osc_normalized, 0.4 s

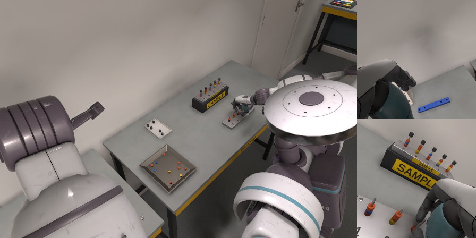R 457 -578 31, 9 -4 -100, 92 -37 10, 4, tips 24 41 134, 27 75 135, 8 54 93. L 502 515 674, 0 0 -100, -100 0 0, 119, tips 21 14 152, 30 -130 154, 6 -130 154. Base. Camera 100 610 1130, 41 -59 -70, -83 -56 -2

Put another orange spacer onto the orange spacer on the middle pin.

[0.023, 0.065, 0.243, -0.001, -0.003, 0.014, 0.93, 0.000, 0.000, 0.000, 0.000, 0.000, 0.000, 0.000, 0.000, 0.000, 0.000, 0.000, 0.000, 0.000, 0.000, 0.000, -1.00, 0.000, 0.000, 0.000, 0.000, 0.000, 0.000, 0.000, 0.000, 0.000, 0.000, 0.000, 0.000]
